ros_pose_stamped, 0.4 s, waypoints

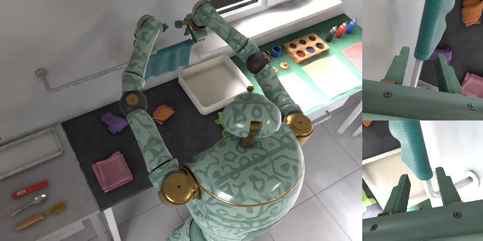R 651 -150 404, 37 0 -93, 93 -1 37, 39. L 651 72 409, 35 -1 -94, -94 1 -35, 40. Base. Camera -288 493 1451, 46 -32 -83, -49 -87 6
right_pose: {position: {x: 0.6506, y: -0.1498, z: 0.4037}, orientation: {x: 0.699, y: 0.690, z: 0.136, w: 0.132}}
right_gripper: {position: 0.0395}
left_pose: {position: {x: 0.6512, y: 0.0722, z: 0.4088}, orientation: {x: -0.692, y: 0.700, z: -0.126, w: 0.123}}
left_gripper: {position: 0.0397}
base: {forward: 0.0000, left: 0.0000, turn_left: 0.000}

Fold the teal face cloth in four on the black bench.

right_pose: {position: {x: 0.6498, y: -0.1490, z: 0.3860}, orientation: {x: 0.677, y: 0.664, z: 0.225, w: 0.224}}
left_pose: {position: {x: 0.6569, y: 0.0744, z: 0.3935}, orientation: {x: -0.687, y: 0.703, z: -0.131, w: 0.130}}
base: {forward: 0.0000, left: -0.0002, turn_left: 0.000}
